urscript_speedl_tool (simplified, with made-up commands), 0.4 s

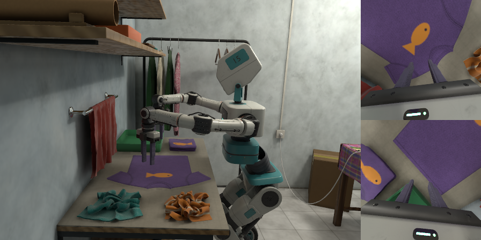R -138 505 1821, 1 100 0, -73 1 -68, 50. L -156 519 1412, 0 100 0, 76 0 -65, 50. Base. Camera 1349, 1 20 98, 100 -3 0

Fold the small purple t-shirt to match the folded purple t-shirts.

right: speedl(in_tool([-0.023, 0.084, 0.042, 0.00, 0.01, 0.58]), a=5)
right: rq_move(156)
left: speedl(in_tool([-0.070, 0.016, 0.044, 0.01, 0.02, -0.62]), a=5)
left: rq_move(156)
set_base([0.000, 0.000, 0.000])
